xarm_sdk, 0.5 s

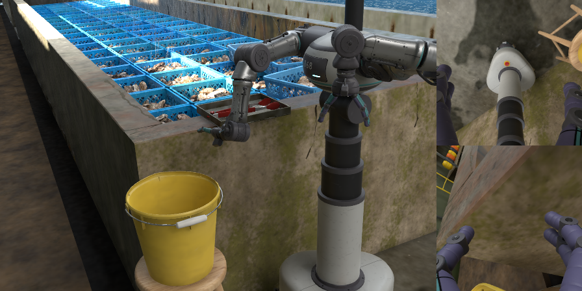R 369 -225 806, 17 -92 -35, -76 11 -64, 56, tips 0 -34 96, 8 33 97, -8 33 97. L 271 330 1004, 0 0 -100, 71 -71 0, 83, tips 0 50 96, 8 -49 97, -8 -49 97. Camera 915 1119 1363, -37 -85 -38, -91 42 -6
right.set_servo_cartesian([369.0, -224.6, 806.5, -118.4, -43.0, -149.5])
right.set_gripper_position(568)
right.move_thumb(0.0, -34.1, 96.5)
right.move_index(7.6, 32.7, 96.9)
right.move_middle(-7.6, 32.8, 97.0)
left.set_servo_cartesian([270.6, 330.2, 1004.5, 179.9, 0.0, 44.9])
left.set_gripper_position(850)
left.move_thumb(0.0, 50.0, 96.0)
left.move_index(7.6, -49.3, 96.7)
left.move_middle(-7.6, -49.3, 96.7)

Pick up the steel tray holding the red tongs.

right.set_servo_cartesian([353.2, -224.1, 822.9, -107.1, -32.2, -172.8])
right.set_gripper_position(572)
right.move_index(7.6, 33.0, 96.9)
right.move_middle(-7.6, 33.0, 97.0)
